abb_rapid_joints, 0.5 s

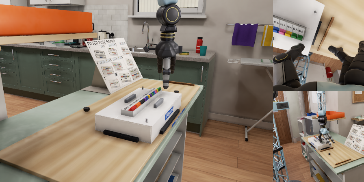R joints 45 70 -5 112 -58 -4 113, 384 -395 116, -2 -2 -100, -19 -98 2, 80, tips 0 -60 176, 30 124 157, 0 44 174, -30 124 157. Torso joints 961. Camera 584 564 352, -7 -96 -29, -100 7 2
MoveAbsJ [44.6,69.7,-5.3,112.4,-58.0,-3.8,112.5], vmax, fine, tool0;
g_MoveTo 80.1;
Set_thumb [0.0,-59.8,175.9];
Set_index [30.3,124.5,156.7];
Set_middle [0.0,43.6,174.3];
Set_ring [-30.3,124.4,157.1];
Set_torso [960.7];

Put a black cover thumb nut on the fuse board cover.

MoveAbsJ [60.0,70.0,0.1,107.2,-44.0,4.0,123.3], vmax, fine, tool0;
g_MoveTo 50.7;
Set_thumb [0.0,-41.7,165.2];
Set_index [30.3,124.5,156.6];
Set_middle [0.0,30.8,159.9];
Set_ring [-30.3,123.7,157.7];
